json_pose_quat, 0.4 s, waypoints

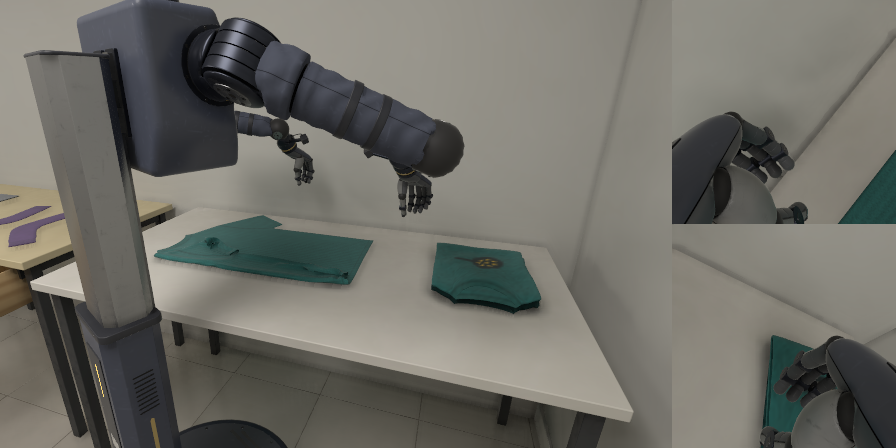R 605 -212 212, 0 0 -100, 100 9 0, 32, tips 15 23 124, 21 70 125, 4 71 125, -12 71 122, -28 73 109. L 639 266 212, 0 0 -100, -100 -9 0, 32, tips 15 -23 124, 21 -70 125, 4 -71 125, -13 -71 121, -28 -73 109. Base. Camera -298 -755 539, 69 63 -34, 68 -74 1
{"right": {"position": [0.605, -0.212, 0.212], "rotation": [0.000, 0.674, 0.739, -0.001], "gripper": 0.032, "thumb": [0.015, 0.023, 0.124], "index": [0.021, 0.070, 0.125], "middle": [0.004, 0.071, 0.125], "ring": [-0.012, 0.071, 0.122], "little": [-0.028, 0.073, 0.109]}, "left": {"position": [0.639, 0.266, 0.212], "rotation": [0.002, 0.738, -0.674, 0.001], "gripper": 0.032, "thumb": [0.015, -0.023, 0.124], "index": [0.021, -0.070, 0.125], "middle": [0.004, -0.071, 0.125], "ring": [-0.013, -0.071, 0.121], "little": [-0.028, -0.073, 0.109]}, "base": [0.000, 0.000, 0.000]}

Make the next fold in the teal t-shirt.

{"right": {"position": [0.604, -0.212, 0.212], "rotation": [0.001, 0.674, 0.738, -0.001], "index": [0.021, 0.071, 0.125], "middle": [0.004, 0.071, 0.126], "little": [-0.028, 0.074, 0.109]}, "left": {"position": [0.638, 0.266, 0.212], "index": [0.021, -0.070, 0.126], "middle": [0.004, -0.070, 0.125], "ring": [-0.013, -0.071, 0.122]}, "base": [0.021, 0.002, 0.200]}
